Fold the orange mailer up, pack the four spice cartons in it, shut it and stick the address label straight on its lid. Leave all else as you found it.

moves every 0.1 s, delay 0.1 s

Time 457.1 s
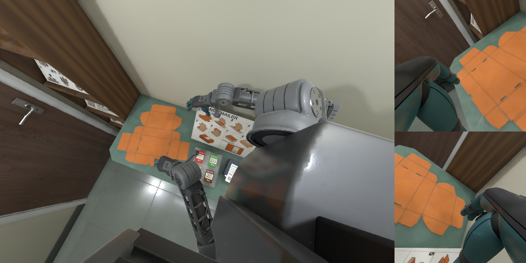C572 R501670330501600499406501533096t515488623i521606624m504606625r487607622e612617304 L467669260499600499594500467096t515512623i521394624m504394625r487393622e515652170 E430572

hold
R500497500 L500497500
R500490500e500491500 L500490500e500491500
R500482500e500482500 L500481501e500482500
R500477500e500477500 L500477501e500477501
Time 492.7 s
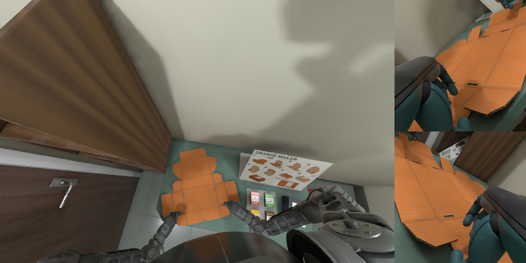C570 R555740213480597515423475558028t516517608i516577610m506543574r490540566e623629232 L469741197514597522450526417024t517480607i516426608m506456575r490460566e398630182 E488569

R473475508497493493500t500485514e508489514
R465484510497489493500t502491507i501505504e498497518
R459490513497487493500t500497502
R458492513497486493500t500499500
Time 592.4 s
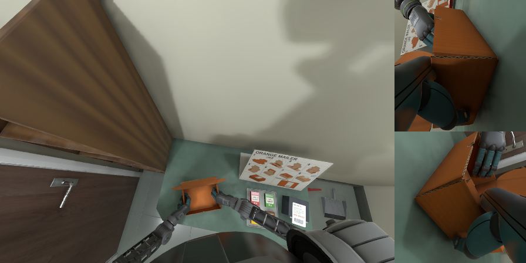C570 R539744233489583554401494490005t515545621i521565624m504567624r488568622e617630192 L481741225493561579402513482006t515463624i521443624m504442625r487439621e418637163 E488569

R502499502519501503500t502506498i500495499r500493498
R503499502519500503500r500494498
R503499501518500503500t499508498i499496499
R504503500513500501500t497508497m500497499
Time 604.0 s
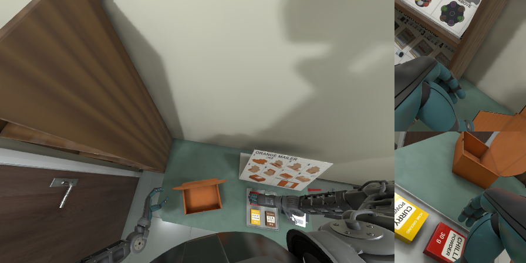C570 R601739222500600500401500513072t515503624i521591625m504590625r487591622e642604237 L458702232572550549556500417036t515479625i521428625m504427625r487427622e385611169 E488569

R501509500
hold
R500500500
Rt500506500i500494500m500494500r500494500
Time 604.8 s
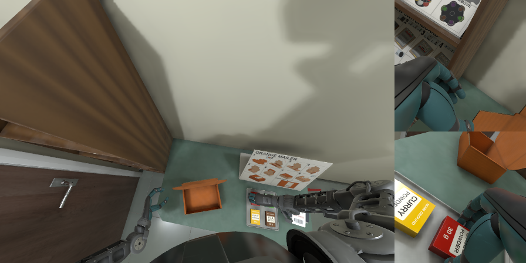C570 R601744222500600500401500512052t515512624i521579625m504580625r487580622e639609237 L458702232572550549556500417036t515479625i521428625m504427625r487427622e385611169 E488569

Rt500510499i500498499m500501499r500499500
Rt501518498i500494499m500499499r500498499
Rm500497499
R500497500t500518497i500489499m500493499
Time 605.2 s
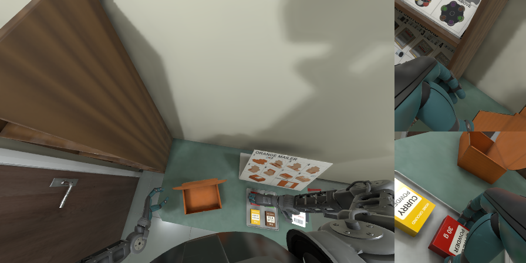C570 R601744222500600500401500512050t516515625i521580625m504580625r487579622e639609237 L458702232572550549556500417036t515479625i521428625m504427625r487427622e385611169 E488569

R500481500r501497500
R500466500t499517497
R501473500
R500490500
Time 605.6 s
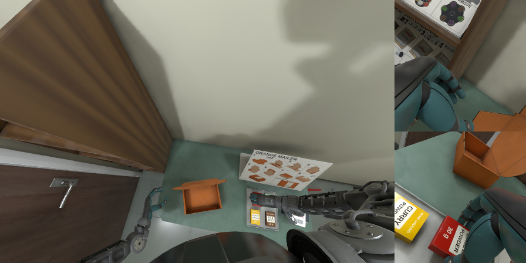C570 R601735222500600500401500512049t516514624i521579625m504579625r488579622e643602237 L458702232572550549556500417036t515479625i521428625m504427625r487427622e385611169 E488569

R498499500
hold
R500496501
R496478501
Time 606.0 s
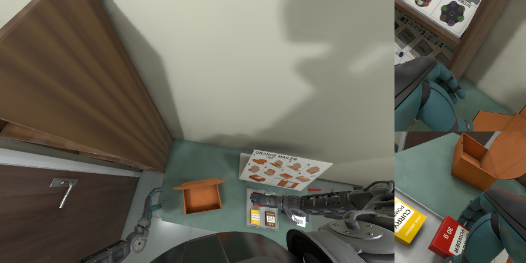C570 R601734222500600500401500512049t515514624i521579625m504579625r488579622e644600237 L458702232572550549556500417036t515479625i521428625m504427625r487427622e385611169 E488569

R492461502500502500500
R487465503500508500500
R481481504500515500500
R475492504500519501500
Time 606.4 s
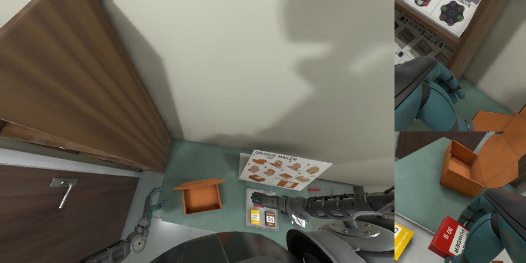C570 R596721223500600500402500520049t515514624i521579625m504579625r488579622e648589236 L458702232572550549556500417036t515479625i521428625m504427625r487427622e385611169 E488569

R473496505500519500500
R472498506500519500500e496513500
R471499506500519500500
R471499506500519500500
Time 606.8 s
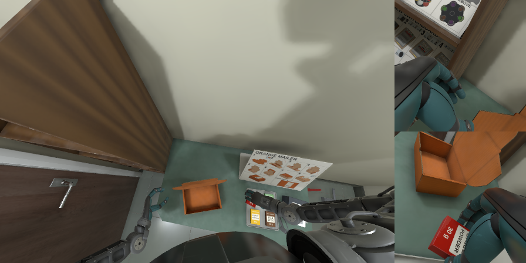C570 R585719225500600500412500547049t515514624i521579625m504579625r488579622e647592234 L458702232572550549556500417036t515479625i521428625m504427625r487427622e385611169 E488569

R471499504500520500500
R471499505500520500500
R471499506500519500500
R471499505500519500500
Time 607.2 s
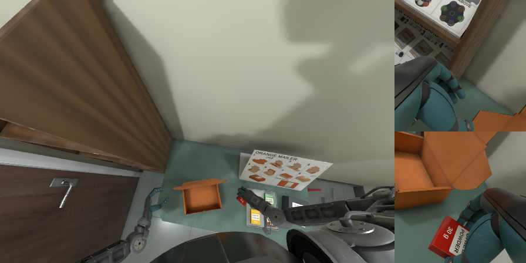C570 R572719227500600500429500570049t515514624i521579625m504579625r488579622e645600233 L458702232572550549556500417036t515479625i521428625m504427625r487427622e385611169 E488569

R470499504500519500500
R464499502500517500500
R456499500500514500500
R450500497500512500500
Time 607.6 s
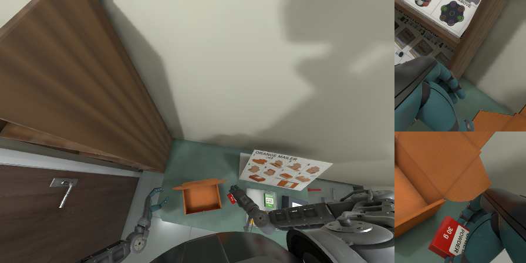C570 R558719228500600500449500586049t515514624i521579625m504579625r488579622e639611230 L458702232572550549556500417036t515479625i521428625m504427625r487427622e385611169 E488569

R446501495500511500500
R445501495500510500500
R444500494500510500500e458539487
R445500495500510499500
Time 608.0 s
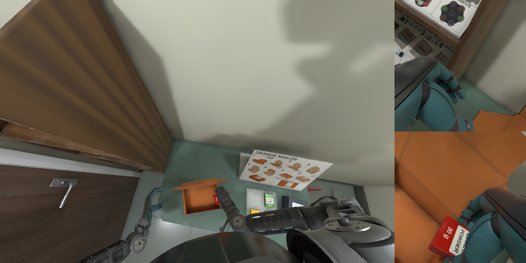C570 R535719226500600499464500593049t515514624i521579625m504579625r488579622e626628224 L458702232572550549556500417036t515479625i521428625m504427625r487427622e385611169 E488569

R445501495500510500500
R445501494500510500500
R447504494500509500500
R455518495500508500500
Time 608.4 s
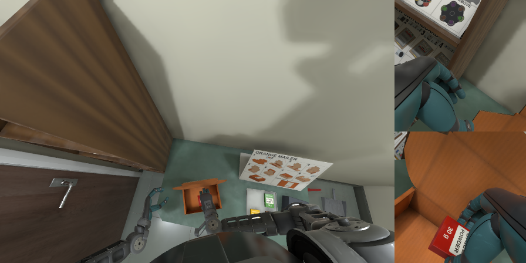C570 R511719224500600500478500598049t515514624i521579625m504579625r488579622e605642217 L458702232572550549556500417036t515479625i521428625m504427625r487427622e385611169 E488569

R468534497500506500500e454512492
R483546499e464508498
R494550500e473505500
R501539499e482503500
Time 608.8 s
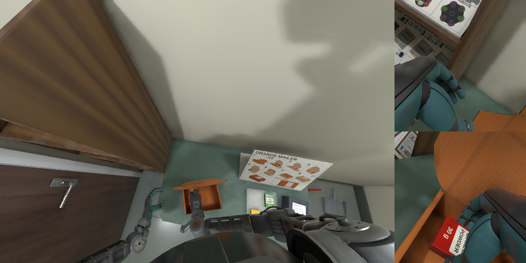C570 R499735222500600500485500599049t515514624i521579625m504579625r488579622e586648212 L458702232572550549556500417036t515479625i521428625m504427625r487427622e385611169 E488569

R501523500e489502500
R500510501e495501500
Re498501500
hold
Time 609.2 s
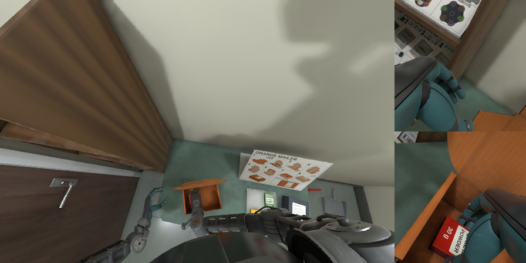C570 R499744222500600500485500599049t515514624i521579625m504579625r488579622e580648212 L458702232572550549556500417036t515479625i521428625m504427625r487427622e385611169 E488569

hold
Rt500509499i500495500m500498500r500499500
Rt500501500i500499500m500499500r500499500
Rt500498500i500502500m500502500r500502500
Rt500496500i500504500m500504500r500505500
Rt500491500i500510500m500510500r500511500
hold
Rt500495500
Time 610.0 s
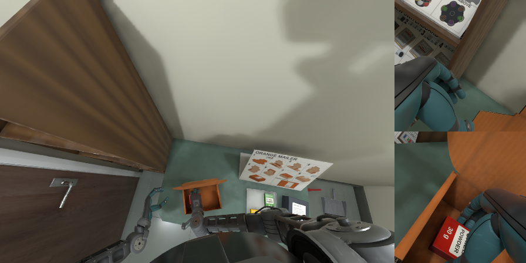C570 R499744222500600500485500599065t515506625i521587626m504587625r488587622e580648212 L458702232572550549556500417036t515479625i521428625m504427625r487427622e385611169 E488569

Rt500499500
R501492500t500499500i500501500m500502500
R501479499
R504466499
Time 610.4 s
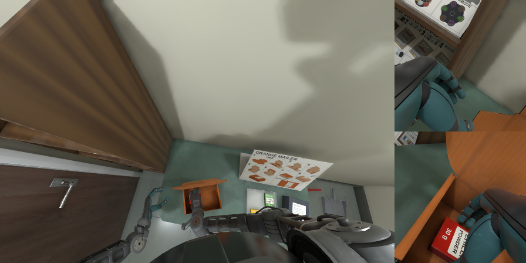C570 R499741222500600500485500599072t515503624i521590625m504590625r488590622e581648212 L458702232572550549556500417036t515479625i521428625m504427625r487427622e385611169 E488569

R507455499e525495501
R518456500501497500500e535492507
R533468502501490500500e547487514
R547482505500485499500e556481521
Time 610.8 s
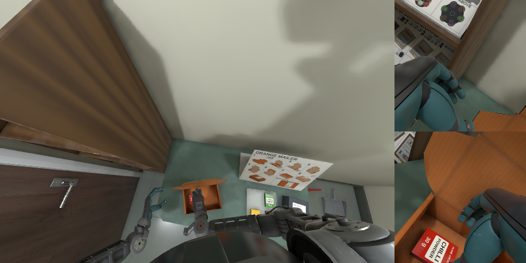C570 R504724222499600500481500598072t515503624i521590626m504591625r488590622e592646213 L458702232572550548556500417036t515479625i521428625m504427625r487427622e385611169 E488569

R554491506500483499500e557474524
R555496507500483500500
R555497506500483500500
R555497507500483500500
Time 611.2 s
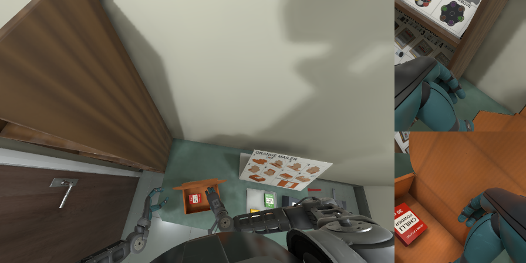C570 R527720225500600500458500591072t515503624i521590626m504591625r488590622e616636223 L458702232572550548556500417036t515479625i521428625m504427625r487427622e385611169 E488569

R555497507500483500500
R556498505500483500500
R555498502500483500500
R552499495500482500500
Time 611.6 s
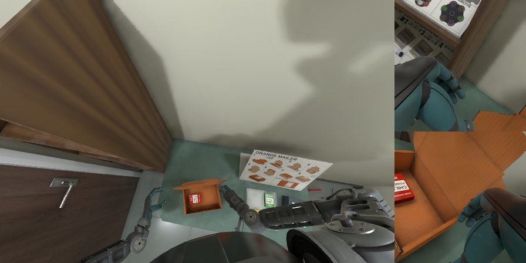C570 R551719227500600500436500577072t515503624i521590626m504591625r488590622e634618231 L458702232572550548556500417036t515479625i521428625m504427625r487427622e385611169 E488569

R547501485500481500500
R542503476500481500500
R539504469500481500500
R538505467500481500500
